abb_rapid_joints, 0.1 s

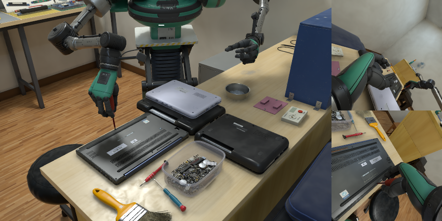R joints 48 45 -45 106 33 -94 65, 529 -235 88, -16 4 -99, 88 -44 -16, 9, tips 15 33 124, 23 58 125, 5 56 125, -10 43 56, -22 42 51. L joints -66 59 31 138 41 22 95, 363 211 207, 37 -93 -2, -93 -36 -3, 42, tips 15 -18 124, 23 -75 126, 6 -75 125, -10 -40 66, -21 -39 60. Torso joints 228. Base. Camera 1373 -137 584, -85 8 -51, 11 99 -2
T_ROB_R: MoveAbsJ [48.5,45.0,-44.7,105.7,32.5,-94.1,65.3], vmax, fine, tool0;
T_ROB_R: g_MoveTo 9.4;
T_ROB_R: Set_thumb [15.1,32.7,124.1];
T_ROB_R: Set_index [23.5,58.5,125.4];
T_ROB_R: Set_middle [5.4,55.8,124.8];
T_ROB_R: Set_ring [-9.8,43.5,55.8];
T_ROB_R: Set_little [-21.6,42.3,50.5];
T_ROB_L: MoveAbsJ [-66.1,58.6,31.2,137.5,41.1,22.2,94.7], vmax, fine, tool0;
T_ROB_L: g_MoveTo 41.8;
T_ROB_L: Set_thumb [14.5,-18.1,124.5];
T_ROB_L: Set_index [23.2,-74.8,125.6];
T_ROB_L: Set_middle [5.9,-74.9,125.4];
T_ROB_L: Set_ring [-10.2,-40.4,66.1];
T_ROB_L: Set_little [-21.4,-38.8,59.6];
Set_torso [228.1];
Set_base [0.0,0.0,0.0];

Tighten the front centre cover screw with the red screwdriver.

T_ROB_R: MoveAbsJ [48.9,40.5,-44.3,103.1,28.0,-102.9,78.2], vmax, fine, tool0;
T_ROB_R: g_MoveTo 0.6;
T_ROB_R: Set_thumb [17.8,48.7,119.0];
T_ROB_R: Set_index [21.8,49.0,122.1];
T_ROB_R: Set_middle [5.5,52.5,123.8];
T_ROB_R: Set_ring [-9.9,43.6,55.7];
T_ROB_R: Set_little [-21.2,42.4,50.5];
T_ROB_L: MoveAbsJ [-66.0,58.6,31.2,137.5,41.1,22.1,94.7], vmax, fine, tool0;
T_ROB_L: g_MoveTo 42.0;
T_ROB_L: Set_thumb [14.6,-18.2,124.5];
T_ROB_L: Set_index [23.2,-74.9,125.5];
T_ROB_L: Set_middle [5.9,-75.0,125.4];
T_ROB_L: Set_ring [-10.2,-40.5,65.6];
T_ROB_L: Set_little [-21.1,-38.8,59.6];
